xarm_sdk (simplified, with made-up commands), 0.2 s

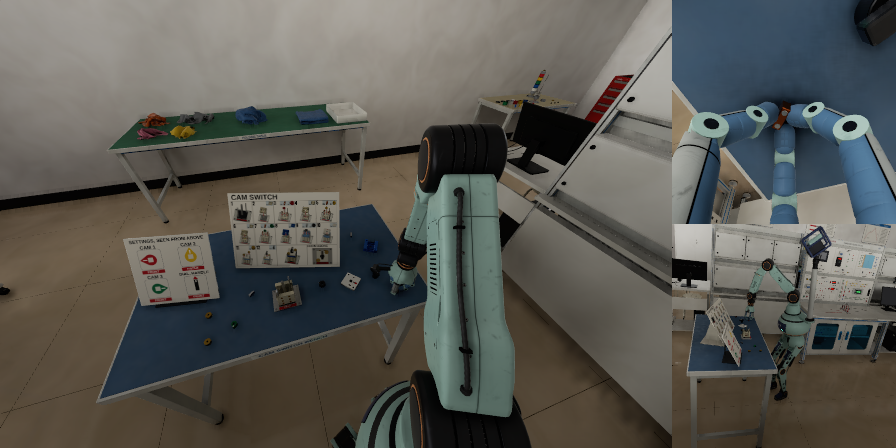R 288 -273 15, 1 0 -100, 37 -93 1, 8, tips 0 -13 147, 9 6 146, -10 7 146. Base. Camera 41 164 748, 61 -41 -68, -56 -83 0
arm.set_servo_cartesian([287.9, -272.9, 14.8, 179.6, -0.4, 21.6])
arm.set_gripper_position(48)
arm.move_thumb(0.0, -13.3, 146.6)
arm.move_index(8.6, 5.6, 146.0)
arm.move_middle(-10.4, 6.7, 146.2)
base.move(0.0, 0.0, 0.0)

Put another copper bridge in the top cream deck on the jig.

arm.set_servo_cartesian([288.0, -273.2, 14.1, 179.6, -0.4, 21.6])
arm.set_gripper_position(0)
arm.move_thumb(0.0, -8.2, 144.7)
arm.move_index(7.1, 3.8, 145.2)
arm.move_middle(-7.4, 2.7, 144.2)
base.move(0.1, 0.0, 0.0)
